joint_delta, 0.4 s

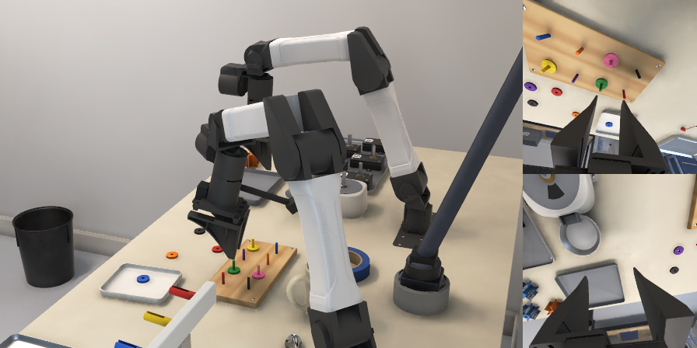R joints 0 22 77 78 89 1, 398 -296 122, 4 2 -100, 2 100 2, 75. L joints 39 21 89 62 100 49, 345 61 75, 22 4 -98, -18 98 1, 40. Camera -148 1164 712, 34 -86 -37, -93 -37 -1

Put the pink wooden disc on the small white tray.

L558464582463508557500
